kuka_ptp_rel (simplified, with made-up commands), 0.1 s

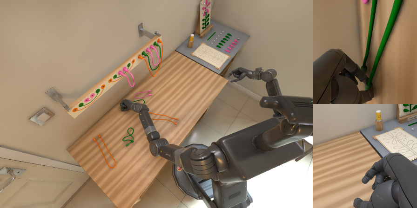R joints 10 41 13 111 69 -72 35, 462 -305 204, 13 70 -71, 98 -18 0, 18, tips 15 24 124, 15 70 125, 6 44 74, -9 41 66, -21 39 59. L joints 34 24 -13 58 -22 -46 0, 613 506 12, 8 76 -65, -100 5 -5, 2, tips 13 -34 125, 15 -59 127, 6 -44 75, -10 -40 66, -22 -39 60. Torso joints 333. Base. Camera -4 420 1100, 45 -15 -88, -35 -94 -2

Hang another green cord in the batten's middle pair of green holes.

R: GRIP(17.5)
L: PTP_REL {A1 -1.55, A2 1.06, A3 0.48, A4 4.86, A5 2.15, A6 -2.53, A7 -1.91}
L: GRIP(0.0)
L: SET_thumb({thumb_x 0.3, thumb_y -4.6, thumb_z -1.9})
L: SET_index({index_x 0.7, index_y 4.1, index_z -1.7})
L: SET_middle({middle_x 0.0, middle_y 0.0, middle_z -1.0})
L: SET_ring({ring_x 0.0, ring_y 0.0, ring_z -1.6})
L: SET_little({little_x 0.0, little_y 0.0, little_z -1.0})
